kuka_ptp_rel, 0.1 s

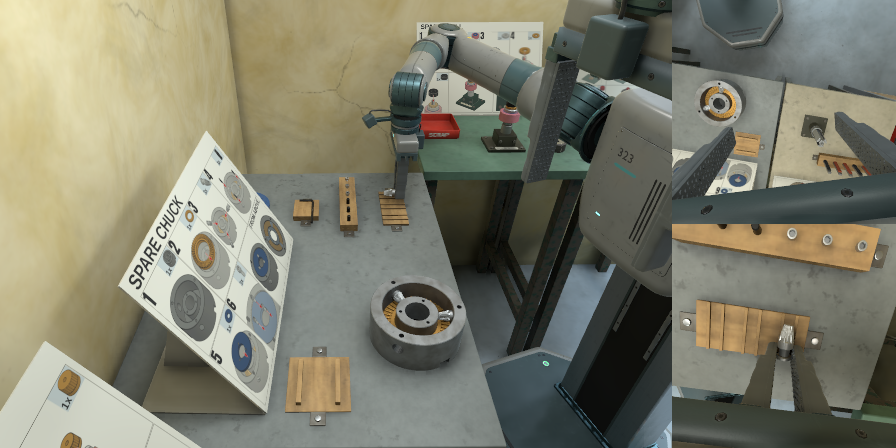R joints 124 81 -120 136 -84 89 71, 386 -410 23, 0 0 -100, -31 -95 0, 19. L joints 145 32 -110 83 133 -107 49, 527 219 414, 0 0 -100, 0 100 0, 128. Torso joints 595. Base. Camera 846 473 648, -25 -76 -59, -95 32 0

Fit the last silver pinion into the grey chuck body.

R: PTP_REL {A1 0.89, A2 -0.11, A3 0.78, A4 -0.15, A5 1.31, A6 1.04, A7 -0.01}
R: GRIP(0.1)
